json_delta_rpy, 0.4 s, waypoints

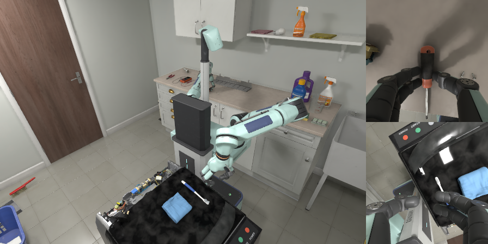R -388 -348 1091, 0 16 -99, -87 49 8, 31, tips 0 -28 159, 15 26 160, -15 25 160. L 759 562 927, 9 2 -100, 22 -98 0, 24, tips 0 24 177, 15 -22 178, -15 -22 178. Camera -961 -733 1869, 59 60 -54, 69 -73 -6

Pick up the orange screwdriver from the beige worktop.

{"right": {"position": {"x": 0.0, "y": 0.3, "z": 0.3}, "thumb": {"thumb_x": 0.0, "thumb_y": 0.2, "thumb_z": -0.1}, "index": {"index_x": 0.0, "index_y": 0.1, "index_z": -0.1}, "middle": {"middle_x": 0.0, "middle_y": -0.1, "middle_z": 0.1}}, "left": {"position": {"x": -0.7, "y": 0.1, "z": -2.3}, "rotation": {"roll": -0.1, "pitch": 0.2, "yaw": 0.1}, "grip": 0.20, "thumb": {"thumb_x": 0.0, "thumb_y": 3.7, "thumb_z": -0.2}, "index": {"index_x": 0.0, "index_y": -3.9, "index_z": -0.1}, "middle": {"middle_x": 0.0, "middle_y": -4.7, "middle_z": -0.1}}}
